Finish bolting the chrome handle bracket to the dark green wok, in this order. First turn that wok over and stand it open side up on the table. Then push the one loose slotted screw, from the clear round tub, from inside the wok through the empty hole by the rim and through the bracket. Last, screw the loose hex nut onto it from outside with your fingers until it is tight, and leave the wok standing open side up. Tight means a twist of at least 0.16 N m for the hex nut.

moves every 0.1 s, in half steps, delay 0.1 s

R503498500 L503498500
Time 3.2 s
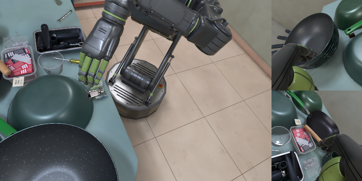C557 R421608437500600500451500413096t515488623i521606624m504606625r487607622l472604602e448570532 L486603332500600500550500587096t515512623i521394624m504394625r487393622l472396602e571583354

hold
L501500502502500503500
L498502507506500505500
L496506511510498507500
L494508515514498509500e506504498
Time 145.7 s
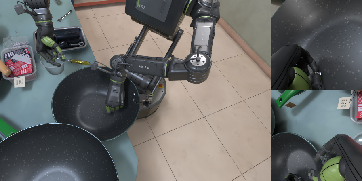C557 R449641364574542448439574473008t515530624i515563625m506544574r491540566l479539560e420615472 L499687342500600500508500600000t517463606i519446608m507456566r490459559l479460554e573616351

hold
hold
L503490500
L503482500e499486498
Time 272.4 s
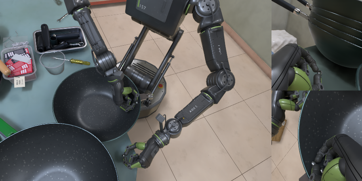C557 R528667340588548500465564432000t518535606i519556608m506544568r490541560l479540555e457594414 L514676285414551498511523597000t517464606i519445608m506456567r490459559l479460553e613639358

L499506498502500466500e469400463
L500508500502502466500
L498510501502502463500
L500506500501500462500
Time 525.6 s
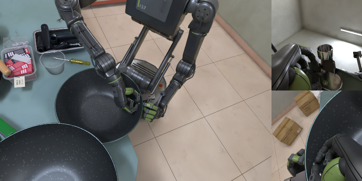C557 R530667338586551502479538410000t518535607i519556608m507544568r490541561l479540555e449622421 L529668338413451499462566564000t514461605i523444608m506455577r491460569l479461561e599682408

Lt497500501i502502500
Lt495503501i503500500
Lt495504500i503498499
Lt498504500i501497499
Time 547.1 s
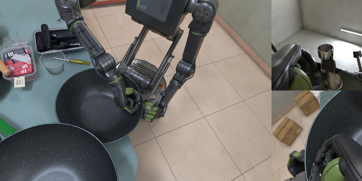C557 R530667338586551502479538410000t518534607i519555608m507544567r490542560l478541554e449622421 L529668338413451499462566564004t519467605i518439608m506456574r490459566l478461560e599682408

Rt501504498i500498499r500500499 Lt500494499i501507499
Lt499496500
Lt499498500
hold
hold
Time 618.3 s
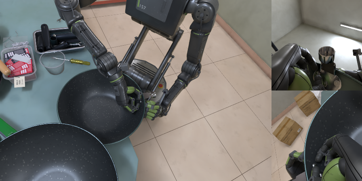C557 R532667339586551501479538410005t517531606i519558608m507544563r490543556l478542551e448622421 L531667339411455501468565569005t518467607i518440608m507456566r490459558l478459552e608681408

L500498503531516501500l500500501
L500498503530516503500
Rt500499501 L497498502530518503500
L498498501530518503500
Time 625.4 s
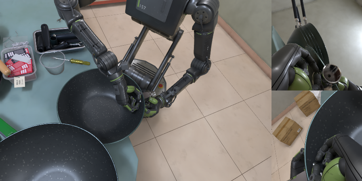C557 R532667340586551501478538410001t518535605i519559608m506543574r490540566l478539560e448621422 L531668340413451502493516598000t517465607i519444609m507455563r490458556l478458551e621679413

R505500504t499496502
hold
hold
hold
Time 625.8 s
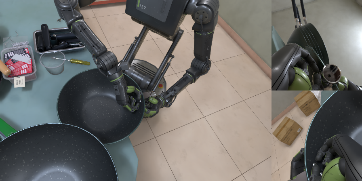C557 R532667340586551501479538410003t517534606i519559608m506543574r490540566l478539560e448621421 L531668340413451502493516598000t517465607i519445609m507455563r490458556l478458551e621679413

Rt500498500 L496494501
Rt500499500
Rt500499499
Rt500499499
R505500504t500499499
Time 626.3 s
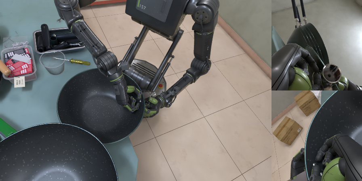C557 R532667340586551501479538410002t517534605i519559608m506543574r490540566l478539560e448622421 L531668340413451502493516598000t517465607i519444609m507455563r490458556l478458551e621679413

hold
hold
hold
R506500505t500500502i500495500
R508500504t500502503
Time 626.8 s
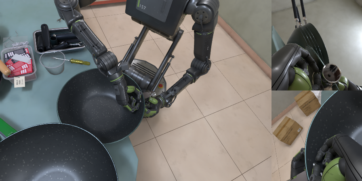C557 R532667340586551501479538410002t517534604i519559608m506543574r490540566l478539560e448622421 L531668340413451502493516598000t517465607i519444609m507455563r490458556l478458551e621679413

Ri500495500
Rt500503501i500499499
Rt501502499i501495497m500500499l500500499
Rt501506497i502491495m500500497r500500497l501500497
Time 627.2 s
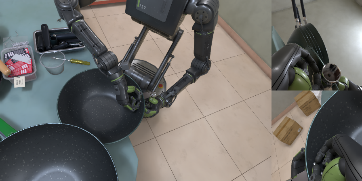C557 R532666340586551501479538410000t517536606i518557609m506543574r490540566l478539560e448621421 L531668340413451502493516598000t517465607i518444609m507455563r490458556l478458551e621679413

R507502502t502509495i503488492
Ri502489493m500500497r500500497l501501497
Rt501510496i502488493m500500497r500500497l501501497
Rm500500497 L492492503
Ri501488493m500500497r500500497l500500498 L490492503497498500500
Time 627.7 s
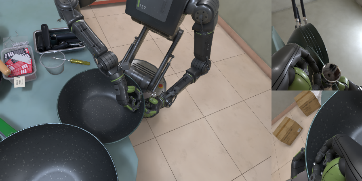C557 R532667340586551501479538410000t518535605i520556609m506543570r490540562l479540555e448621421 L531668340413451502493516598000t517464607i518444609m507455563r490458556l478458551e621679413

L490492503487492500500
Rt503510496m500500497r500501497l500500498 L490492503474486499500
L491490502469484499500
Rm500500497r500501498l500501498 L493490500468484497500
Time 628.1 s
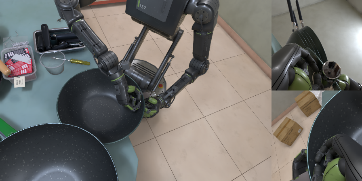C557 R532666340586551501479538410000t514535605i519556609m506543567r490541559l479540553e448621421 L531668340413451501488525596000t518465607i518444609m507455563r490458556l478458551e618680413

L494490502468482497500
Rt506511495m500501498r499501498l500501499 L494490502466482498500
L494490502466484498500
L494490502468484497500
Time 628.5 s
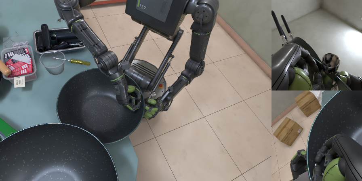C557 R532666340586551501479538410000t514535605i519556609m506544564r490542557l478541551e448621421 L531668340412453501477546585000t519465607i518444609m507455563r490458556l478458551e612681412

L494490502468482497500
L494490502466482498500
L494490505466482498500
L494490505468482497500
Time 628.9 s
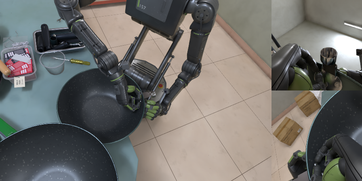C557 R532666340586551501478538410000t516535605i519556609m506544563r490542556l478541551e448621421 L531668339410455501468565569000t521465608i518444609m507455563r490458556l478458551e607682408

L494490505468484497500t499476482i505522483r500499499
L492490506468484497500
L491490504479490498500
hold
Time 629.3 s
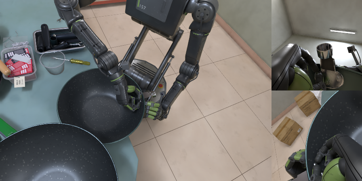C557 R532666340586551501479538410000t516535605i519556609m506544563r490542556l478541551e448621421 L531667340410457499462580547000t522465607i519444609m507455563r490457556l478458551e603681405

L491492504
hold
Rt504510496i502490493m500501499r500501500l500501500
Rt504508497i501492495
R505500504t504506498i501493496
Rt503505499i501494497
Rt503504499i501495497
R507500502t502503499m500500501
Ri501496497m500499502r500500501l501499501 Lt497476481i505522482
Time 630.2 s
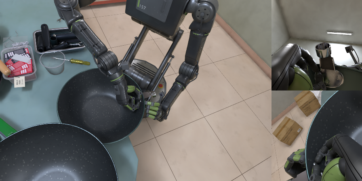C557 R532666340586551501479538410001t517535605i518556609m506545563r490543556l478542551e448621421 L531667340410457499461581544000t521465607i519444609m507455563r490457556l478458551e603681404

Rt502503500i501496498m500499503 Lt499481487i504518487
R504500502t502502500r500499502l501499502 L495494504t499493496i501507496
R502498503m500500502r500499502 L498496504t501501500i500499500
R501496502t501502500m500500502 L498498504t501503500i500497500
Rr500500501l500500501 L500498503502500499500t501504500i500496500
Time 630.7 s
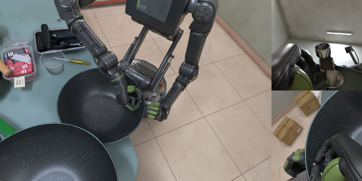C557 R532667341586551501479538410000t518535606i519556609m506544566r490542559l479541553e448621421 L531667340410457500461581544001t521466607i519444608m507455563r490457556l478458551e603681404

Ri500497498r500500501 L501500502513506500500t500502500
Rm500500501l500499501 L501500502524514502500
R500496503 L500500503527516502500i499498500m500500501r500500501
L500498503528516501500t498499500m500501505r500503503l500500503
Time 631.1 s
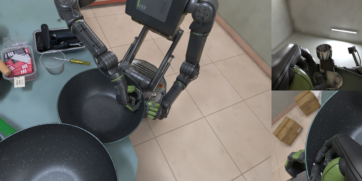C557 R532666340586551501479538410000t518535606i518556609m506544567r490542560l478540554e448621421 L531667340410457501464575556006t522468607i519441608m507455563r490457556l478458551e604681406

L501498502528516501500t497498500m500502507r500502506l501502505
L500498503528516501500m500501506
L498500501528516501500i500501500m500500505r500500504l500501502
L498500501527516502500m499500504r500499503l500500502
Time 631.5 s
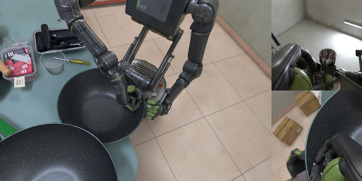C557 R532666341586551501479538410000t518535606i518556609m506544567r490542560l478540554e448621421 L531667340410456502472560575004t519467607i518439608m507457570r490460562l479460556e609681409

L500498503527516502500t499500500r500500502
L500498503527514502500r500500502l500500502
L498498504517508500500
Lm500500501r500500502
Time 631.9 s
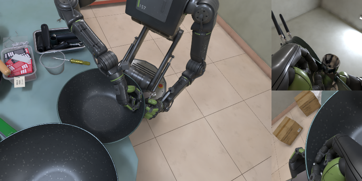C557 R532666341586551501479538410000t518535606i518556609m506544567r490542560l478540554e448621421 L531668340411454503480543588003t518466607i518440608m506457573r490460564l478460558e614681411

L498498501500500500500l501501501
hold
L500496503
hold
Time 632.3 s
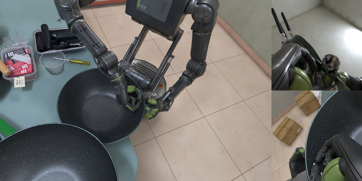C557 R532666340586551501479538410000t518535606i518556609m506544567r490542560l478540554e448621421 L531668340411454503481543588003t518466607i518440608m506457574r490460566l479461559e615680411

Lt500500499
hold
hold
Lm500499501
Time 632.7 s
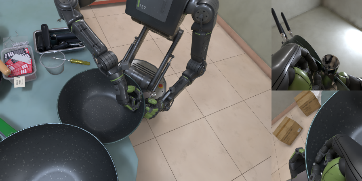C557 R532666341586551501479538410000t518535606i518556609m506544567r490542560l478540554e448621421 L531667340411454503481543588003t518466606i518440608m506457574r490460566l479461559e615680411

L498496504t500496498i501504498m500499500r500500499
L496494505t501491496i502509495m500500497r500500497l500500498
L495494504t501487493i502513493l501500497
L496494501t501489495i502510495m500500497r500500497
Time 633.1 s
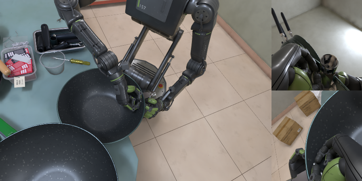C557 R532666341586551501479538410000t518535606i518556609m506544567r490542560l478540554e448621421 L531667340411454503481543588000t518464605i519443607m506457572r490460564l479461558e615680412

Lt501490495i502509496m500500497r500500497l501499498
L497496502i502508496m500500497l500500498
Lt500492496i501507497m500500497r500500497l500500498
Lt500494496i500505497m500500497l500500498
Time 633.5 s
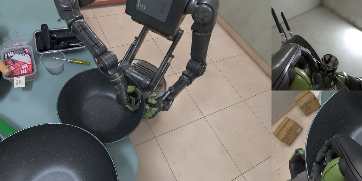C557 R532666340586551501479538410000t518536606i518556609m506544567r490542560l478540554e448621421 L530667340411454503481543588000t518464606i520443607m506457568r490460561l479460555e615680412

Lt500495497i500504498m500500497r500499497l500499498
Lt500496498i500503499m500500497l500499498
Rt500502499m500500501r500500501l501500501 Lt500497498i500502499m500499498r500499498l500499498
R504498502t500504498i501494496m500499500l501500500 Li500502500r500499498
R507500502t501507497i502491495m500500499r500500499l500501499 Lt500497499i500501500m500499499l500499499
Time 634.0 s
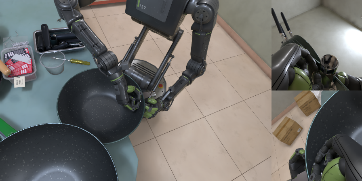C557 R532666341586551501479538410000t518536606i518556609m506544568r490542560l478540554e448621421 L530667340411454503481543588000t518465606i519443607m506456564r490459558l478459552e615680412

R507502502t501509495i502489493m500500497r500501497l500501498 Lm500499500r499499500
Rt501510495i502488493l500501498
Rm500500497r500501497l500501498 Lt500496498i500503500r500499500
R505500504m500501498
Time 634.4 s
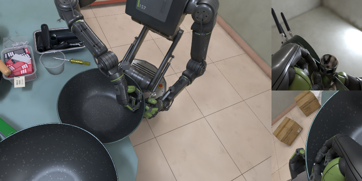C557 R532667340586551501478538410000t518536605i520556609m506544565r490542558l478541553e448622421 L531667340411454503481543588000t518464606i519443606m506455564r490458557l478458551e615680412

Ri497490493 Lt500494497i501504499
Lt501487493i502510495m500501501r500500501l501501501
R502504503t504510496i497490493m500500499l500500499 Lt502480487i503517490
Lt503477484i504520487
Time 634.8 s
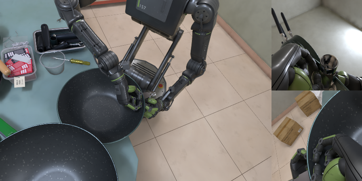C557 R533666340586551501479538410000t515537605i523553608m506545563r490543556l478542551e448621421 L531667340411454503481543588000t518464606i519443607m506455564r490457557l478459551e615680412

Lt503476484m500499499r500499499l500499499
Rt508511495 Lt503476483
Ri502490494
Lm500500499r499500499
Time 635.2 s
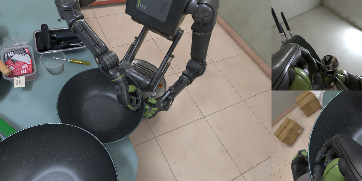C557 R533665340586551501479537410000t514537605i519553608m506545562r490543556l478542551e448621421 L531667341411454503481543588000t518464607i519444607m506455564r490457557l478458551e615680412

hold
Rt501508496i502491494 L497494500489494498500
Rt500507497i502491495 L499494498476486498500
L498494497469482499500
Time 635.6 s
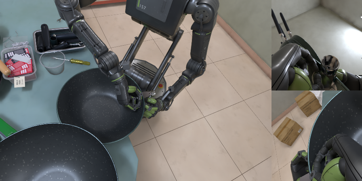C557 R533666340586551501479538410000t519540604i519551607m506545562r490543556l478542551e448621421 L530667341411454503480545587000t518465607i519444607m506455563r489457556l478458551e614681411

L496492498466482498500
L498492497466482498500
Rt500508497i502491495 L498492497467482500500
L499492498477488500500
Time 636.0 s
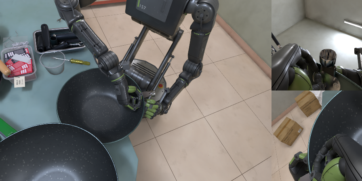C557 R533666340586551501479538410000t519540604i519551607m506545562r490543556l478542551e448621421 L530667341410456502470565570000t519465607i519444607m506455563r489457556l478458551e609681409

hold
Lt501475481
Rt500508496
Lt501478485i504517489
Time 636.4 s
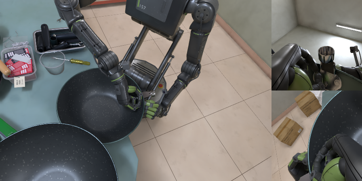C557 R533666340586551501479538410000t519541604i519551607m506545562r490543556l478542551e448621421 L530667341410457502467571562000t519465607i519444607m506455563r489457556l478458551e607681407

R500506507t499506497i501494496m500500502r500500501l501500501 Lt500490495i501508496
R498506507t499500500i500501499m500500504r500497503l501498505 L502494499t500501500i500499500
R496504505t498494502i499508501m500499509r500497506l501497506 Lt501501500
Rt498493502i499509501m500499506r500498508l500498506 L502496499i500498500
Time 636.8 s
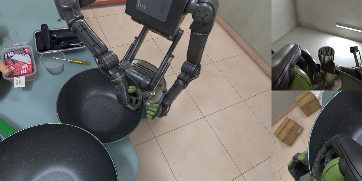C557 R533666340586551501479538410000t519541604i519551607m507544564r490542557l478541552e448621421 L530667341410457502467571562001t519465607i519445607m506455563r489457556l478458551e607681407

Rt498492503
Rt498493502m500500502l500501503
Rt497494502l501500502 Lt499499499
Rt497495502m500500502r500500501
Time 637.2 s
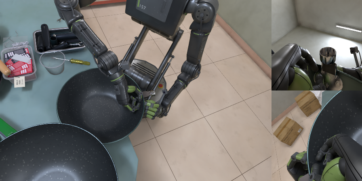C557 R532666340586551501479538410001t519536606i518560608m507543571r490540565l478539558e448621421 L530667340410457502467571562003t520467608i519443607m506455563r489457556l478458551e607681407

Rt497495502m500500502
Rm500500502 Lt499498499
Rt498497501
Rt498498500
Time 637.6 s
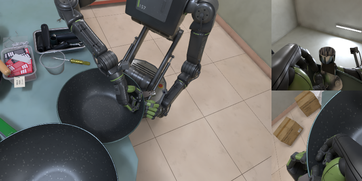C557 R532666340586551501479538410005t518532607i518560608m507543573r490540566l479539560e448621421 L531667340410457502467571562004t520468607i519443607m506455563r489457556l478458551e607681407

hold
Rt498500500 Lt499498499
hold
Lt499497499
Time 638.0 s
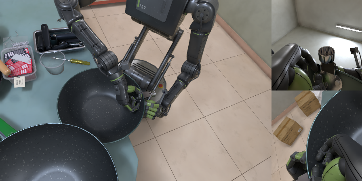C557 R532666340586551501479538410005t517532606i518560608m507543574r490540566l479539560e448621421 L531667340410457502467571562003t520467607i519443607m506455563r489457556l478458551e607681407

Rt499500500
R500500503t500500501
Rt500500501
hold
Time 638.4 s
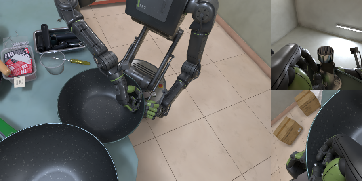C557 R532666340586551501479538410004t516533606i518560608m507543574r490540566l479539560e448621421 L531667340410457502467571562002t519466607i519443607m506455563r489457556l478458551e607681407

Lt500499500
Rt501500500
hold
hold
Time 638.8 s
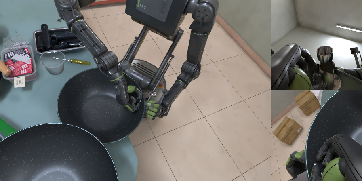C557 R532666341586551501479538410003t517534606i518560608m507543574r490540566l479539560e448621421 L531667340410457502467571562002t519466607i519443607m506455563r489457556l478458551e607681407

Li500500501
Lt501500500
Rt500500499
hold
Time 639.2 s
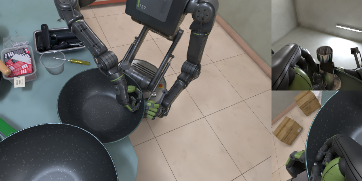C557 R532666341586551501479538410003t517534606i518560608m507543574r490540566l479539560e448621421 L531667340410456502467571562002t519466607i519443607m506455563r489457556l478458551e607681407

hold
Lt500501500
Rt500500501i500499500 Lt500502500i500497500
R498500501t500503500i500496499m500500499r500501499l500500499 L500498503i499497500
